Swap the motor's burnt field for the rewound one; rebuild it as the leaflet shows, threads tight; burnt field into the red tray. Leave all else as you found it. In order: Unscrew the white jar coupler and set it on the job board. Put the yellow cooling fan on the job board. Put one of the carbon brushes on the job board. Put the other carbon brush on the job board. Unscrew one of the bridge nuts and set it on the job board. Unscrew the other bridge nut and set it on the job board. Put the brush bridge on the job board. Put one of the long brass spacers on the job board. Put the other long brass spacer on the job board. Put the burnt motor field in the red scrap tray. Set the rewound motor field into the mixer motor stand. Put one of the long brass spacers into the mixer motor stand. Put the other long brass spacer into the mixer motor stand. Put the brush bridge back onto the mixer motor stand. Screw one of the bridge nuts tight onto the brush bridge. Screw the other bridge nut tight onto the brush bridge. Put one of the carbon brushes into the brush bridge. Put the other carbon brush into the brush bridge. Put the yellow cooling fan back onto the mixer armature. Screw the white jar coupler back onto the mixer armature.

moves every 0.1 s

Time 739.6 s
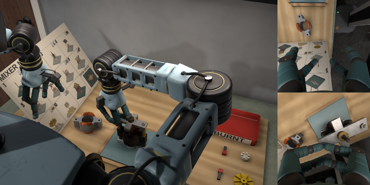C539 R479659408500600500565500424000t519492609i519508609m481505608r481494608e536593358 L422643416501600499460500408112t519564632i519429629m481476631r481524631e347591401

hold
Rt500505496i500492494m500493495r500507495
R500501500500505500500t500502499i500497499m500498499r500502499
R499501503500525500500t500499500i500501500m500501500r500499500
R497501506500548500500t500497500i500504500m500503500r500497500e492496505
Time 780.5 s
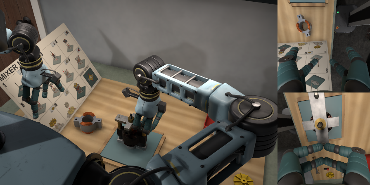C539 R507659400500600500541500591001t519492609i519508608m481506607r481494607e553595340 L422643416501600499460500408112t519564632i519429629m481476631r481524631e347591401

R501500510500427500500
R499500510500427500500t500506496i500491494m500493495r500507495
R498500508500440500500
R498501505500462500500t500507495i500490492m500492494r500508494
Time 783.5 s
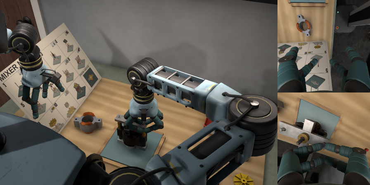C539 R502659398500600500600500499003t519491610i519510610m481508609r481492609e553595340 L422643416501600499460500408112t519564632i519429629m481476631r481524631e347591401

Rt500501500i500498499m500499500r500501500
Rt500503498i500495496m500497497r500503497
R502500499500487500500i500495497
R506500500500465500500
R509500502500444500500i500495498m500497498r500503498e502499497
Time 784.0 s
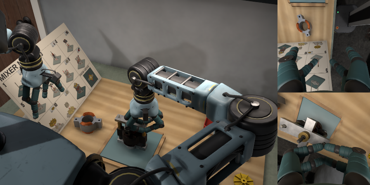C539 R503659398500600500599500513001t519492609i519509608m481506608r481494608e553595340 L422643416501600499460500408112t519564632i519429629m481476631r481524631e347591401

R510500504500433500500t500503498i500495497e500499500
R510500506500429500500i500494497m500496498r500504498e500498500
R508500508500427500500
R506500509500427500500t500504497i500493496m500495497r500505497
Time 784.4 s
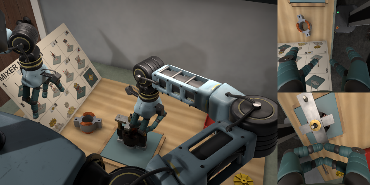C539 R506659399499600500559500580001t519492609i519508609m481506608r481494608e553595340 L422643416501600499460500408112t519564632i519429629m481476631r481524631e347591401

R504500510500427499500
R501500511501427500500t500506497i500492495m500494496r500506496
R499500511501427500500
R497500508501440500500t500507496i500491494m500493495r500507495
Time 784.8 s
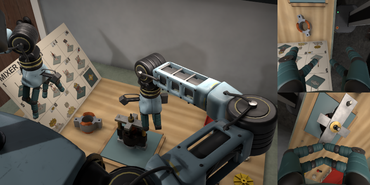C539 R507659403499600500479500598000t519492609i519508609m481506608r481494608e552596342 L422643416501600499460500408112t519564632i519429629m481476631r481524631e347591401

R498501505500462499500t500507495i500490493m500492494r500508494
hold
Rt500508494i500489491m500491493
R500501499500499500500
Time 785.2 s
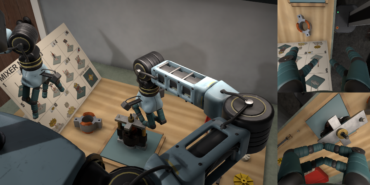C539 R506659405500600500448500585000t519492609i519508609m481505608r481495607e551597343 L422643416501600499460500408112t519564632i519429629m481476631r481524631e347591401

hold
hold
Rt500506496i500492494m500494495r500506495
R500501499500505500500t500502498i500497498m500498498r500502498
R501501496500525500500t500499500i500501500m500501500r500499500e502497497
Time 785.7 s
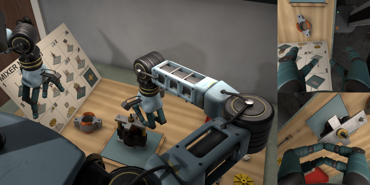C539 R506659405500600500450500587000t519492609i519508609m481506608r481494608e551597343 L422643416501600499460500408112t519564632i519429629m481476631r481524631e347591401

R502501492500547500500t500497500i500504500m500503500r500497500e504496494
R502500489500563500500t500495501i500505501m500504500r500496500
R500500487500571499500t500496501i500505501
R498500487500573499500t500497500i500502500
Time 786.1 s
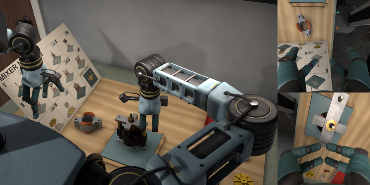C539 R507659402500600500508500600009t519488609i519512609m481509608r481491608e552596341 L422643416501600499460500408112t519564632i519429629m481476631r481524631e347591401

R496500488500573500500t500499500m500503500r500498500
R494499489500573500500r500498501e502498497
R492499491500573500500m500502501r500498501e500497500
R490499493500573500500r500498501e497496504
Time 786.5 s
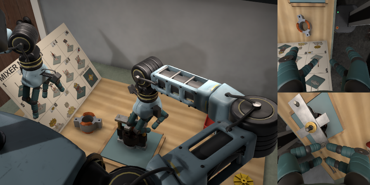C539 R505659398500600500586500551010t519487609i519513609m481512608r481488609e553595339 L422643416501600499460500408112t519564632i519429629m481476631r481524631e347591401

R489500495500569500500m500501501
R492500496500549500500
R496499498500527500500
hold
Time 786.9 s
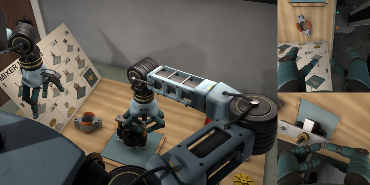C539 R502659398500600500600500500010t519487609i519513609m481512609r481487609e553595340 L422643416501600499460500408112t519564632i519429629m481476631r481524631e347591401

R500499499
hold
hold
Rt500505500i500495500m500495500r500505500
hold
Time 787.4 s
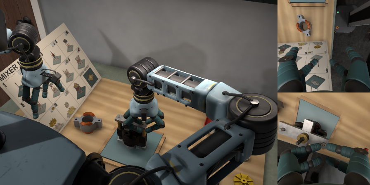C539 R502659398500600500600500499006t519489609i519511609m481511609r481489609e553595340 L422643416501600499460500408112t519564632i519429629m481476631r481524631e347591401

Rt500505500i500495500m500495500r500505500
Rt500499500i500495500m500495500r500505500
R502501499500487500500t500501499i500498499m500499499r500501499
R505501500500465500500t500503498i500497497m500497497r500503497
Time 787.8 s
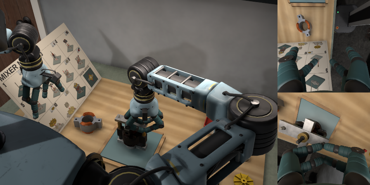C539 R503659398500600500600500507001t519490609i519508609m481507609r481493609e553595340 L422643416501600499460500408112t519564632i519429629m481476631r481524631e347591401

R508501501500444500500
R509501503500432500500t500504498i500496497m500496497r500504497
R509501506500428500500i500494497e500501500
R508501508500427500500i500494496m500496497r500504497e498501503
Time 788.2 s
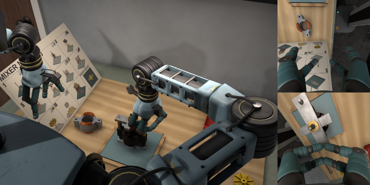C539 R506659399500600500567500574001t519491609i519509609m481506608r481494607e553595339 L422643416501600499460500408112t519564632i519429629m481476631r481524631e347591401

R506501509500427500500t500504497i500493496m500495497r500505497e496500506
R503501510500427500500
R501501511500427500500t500505497i500492495m500494496r500505496
R498500511500427500500
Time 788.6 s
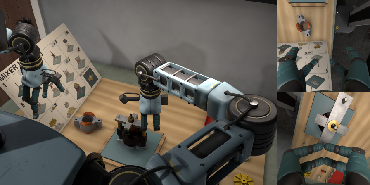C539 R507659402499600500500500600001t519491609i519508609m481506608r481494607e552596341 L422643416501600499460500408112t519564632i519429629m481476631r481524631e347591401

R497500508500440500500t500506496i500491494m500493495r500507495
R498500505500462500500
Rt500507495i500490492m500492494r500508494
hold
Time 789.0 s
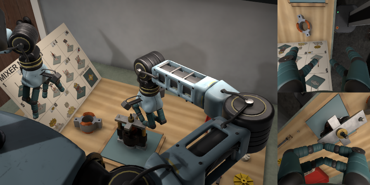C539 R506659405499600499449500586000t519492609i519508609m481505607r481494607e551596343 L422643416501600499460500408112t519564632i519429629m481476631r481524631e347591401

R500501499
hold
Rt500505496i500492494m500494495r500506495
Rt500502499i500497499m500498499r500502499
R500501498501505499500t500499500i500501500m500501500r500499500
R501501495501524499500t500497500i500504500m500503500r500497500
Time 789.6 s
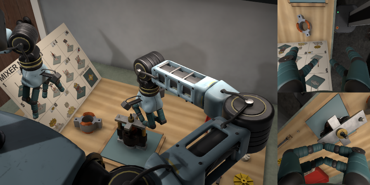C539 R506659405500600500451500587001t519491608i519508608m481507608r481493608e551596343 L422643416501600499460500408112t519564632i519429629m481476631r481524631e347591401

R502501492500546500500t500495500i500505500m500504499r500496499e504497494
R502500489500563500500
R501499487500570500500i500502500m500502500r500498500
R498499487500572500500t500500501m500503501r500498501
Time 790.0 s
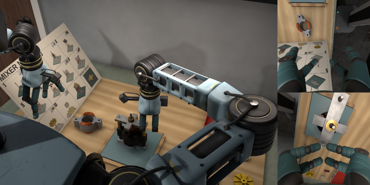C539 R507659401500600500518500598010t519487609i519513608m481510607r481490607e552596341 L422643416501600499460500408112t519564632i519429629m481476631r481524631e347591401

R496499488500573500500r500498501
R493500490500573500500r500498501e502498497
R492500491500573500500i500500501m500502501r500498501e499497501
R490500493500573500500e498498503
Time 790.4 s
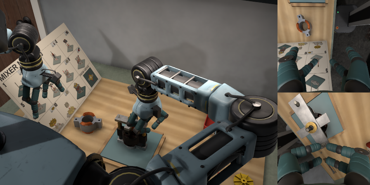C539 R505659398500600500586500551010t519487610i519513609m481512608r481488608e553595339 L422643416501600499460500408112t519564632i519429629m481476631r481524631e347591401

R489499495500569500500r500499501e498498503
R492499497500550500500
hold
hold
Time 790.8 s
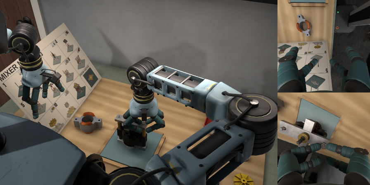C539 R502659398500600500600500502010t519487610i519513609m481513609r481487609e553595340 L422643416501600499460500408112t519564632i519429629m481476631r481524631e347591401

R500500498500503500500
hold
hold
hold
Rt500505499i500495499m500495500r500505500
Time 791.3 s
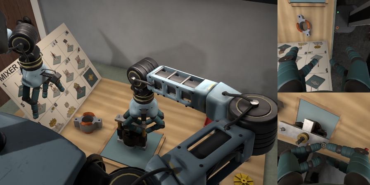C539 R502659397500600500600500499009t519487609i519513609m481513609r481487609e553595340 L422643416501600499460500408112t519564632i519429629m481476631r481524631e347591401

hold
R500499499t500505500i500495500r500505500
Rt500499500i500501500m500495500r500505500
Ri500501500m500495500r500504500
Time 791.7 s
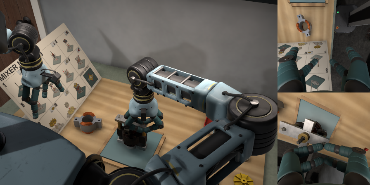C539 R502659397500600500600500499003t519491609i519509609m481507609r481493609e553595340 L422643416501600499460500408112t519564632i519429629m481476631r481524631e347591401

Rt500502498i500496498m500497498r500503498
R502500500500487500500t500504498r500502497
R505500500500465500500i500496498
R508500502500444500500i500496498m500498498r500503498
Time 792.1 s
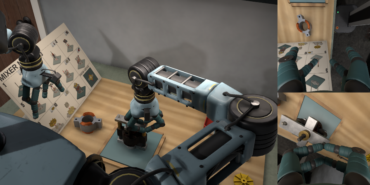C539 R503659398500600500598500521001t519492608i519509608m481506608r481494608e553595340 L422643416501600499460500408112t519564632i519429629m481476631r481524631e347591401

R510500504500432500500t500503498i500495497m500497497r500503497
R509500506500428500500t500504498r500504497e501500499
R508501508500427500500i500494496m500496497e499500502
R506500509500427500500i500493496r500505497e496499506
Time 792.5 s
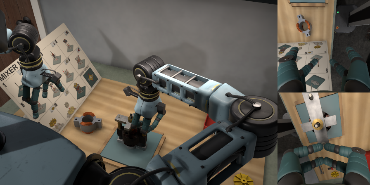C539 R506659399500600500559500580001t519492609i519508608m481506607r481494608e553595339 L422642416501600499460500408112t519564632i519429629m481476631r481524631e347591401

R503501510500427500500t500505497i500493495m500495497r500505496
R501501511500427500500
R498501511500427500500t500506496i500491494m500494495r500506495
R497500509500440500500
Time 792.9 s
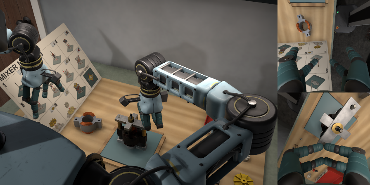C539 R507659404499600499469500595000t519492609i519508608m481506607r481494607e552596342 L422643416501600499460500408112t519564632i519429629m481476631r481524631e347591401

R497500505501462500500i500490493m500493495r500507495
Rt500507495
Ri500489492m500492494r500508494
R500501499500499499500
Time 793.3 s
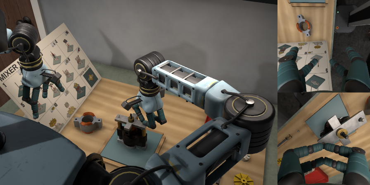C539 R506659405499600500448500585000t519492609i519508609m481506607r481495607e551596343 L422643416501600499460500408112t519564632i519429629m481476631r481524631e347591401

hold
Rt500506496i500492494m500494496r500506496
Rt500502499i500497499m500498499r500502499
R500501498500505500500t500499500i500501500m500501500r500499500
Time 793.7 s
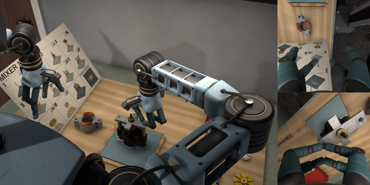C539 R506659405500600500448500585001t519492609i519508609m481506607r481494608e551596343 L422643416501600499460500408112t519564632i519429629m481476631r481524631e347591401

R501501495500524500500t500496500i500504500m500503500r500497500
R502501492500546500500t500495500i500505500m500504499r500496499e504497494
R502500489500563500500
R500499488500570500500
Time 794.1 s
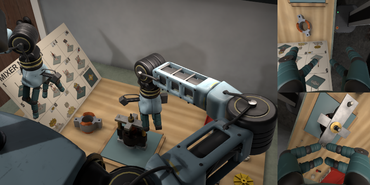C539 R507659403500600500487500599009t519487609i519512609m481509607r481491607e552596341 L422643416501600499460500408112t519564632i519429629m481476631r481524631e347591401

R498499487500572500500m500502501r500498501
R496499488500573500500m500502501r500497501
R494500489500573500500m500502502r500497502e501497498
R492500491500573500500
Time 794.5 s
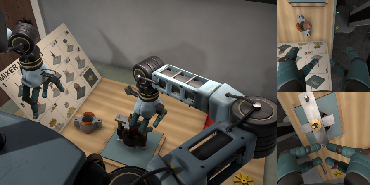C539 R506659399500600500573500568011t519487609i519513609m481512608r481488608e553595339 L422643416501600499460500408112t519564632i519429629m481476631r481524631e347591401

R490500493500573500500m500502501
R489499495500569500500
R492499497500550500500
hold
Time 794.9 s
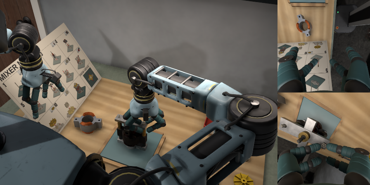C539 R502659398500600500600500504011t519487609i519513609m481513609r481487609e553595340 L422643416501600499460500408112t519564632i519429629m481476631r481524631e347591401

hold
R500499498500503500500
hold
hold
R500500499
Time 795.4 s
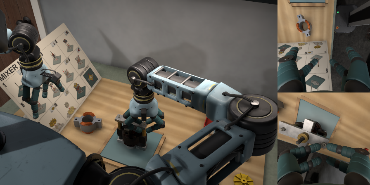C539 R502659397500600500600500499011t519487609i519513609m481513609r481487609e553595340 L422643416501600499460500408112t519564632i519429629m481476631r481524631e347591401

hold
hold
R499500500
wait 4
Rt500505500i500495500m500495500r500505500
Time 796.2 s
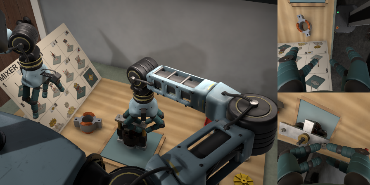C539 R502659398500600500600500499011t519487609i519513609m481513609r481487609e552595341 L422643416501600499460500408112t519564632i519429629m481476631r481524631e347591401

hold
Rr500505500
Rt500503500i500501500m500495500r500505500
Rt500499500m500495500r500505500
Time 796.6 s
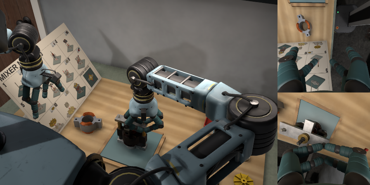C539 R502659398500600500600500499003t519491609i519510609m481508609r481492609e552595341 L422643416501600499460500408112t519564632i519429629m481476631r481524631e347591401

Rt500501500i500498499m500499499r500501499
Rt500502498i500495497m500498497r500502497
Ri500494498m500497497r500503497
R502500499500487500500
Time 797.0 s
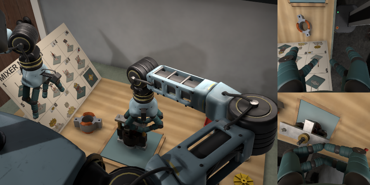C539 R502659398500600500600500500001t519492608i519509608m481507608r481494608e552595341 L422643416501600499460500408112t519564632i519429629m481476631r481524631e347591401

R506500500500465500500t500502499i500496498r500503498
R509501501500444500500t500503499i500495498m500497498e502500497
R510501503500433500500i500495497m500496497r500504497e502500497
R509501506500428500500
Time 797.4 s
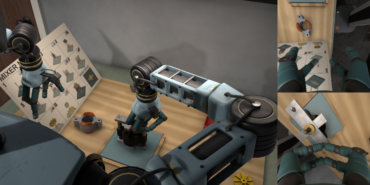C539 R505659399500600500582500558001t519492608i519509608m481506608r481494608e553595340 L422643416501600499460500408112t519564632i519429629m481476631r481524631e347591401

R508501508500427500500t500504498i500493496m500495497r500505496
R506501509500427500500
R504501510500427499500t500505497i500492495m500494496r500506496
R501501511500427499500i500492494m500493495r500507495e494500509
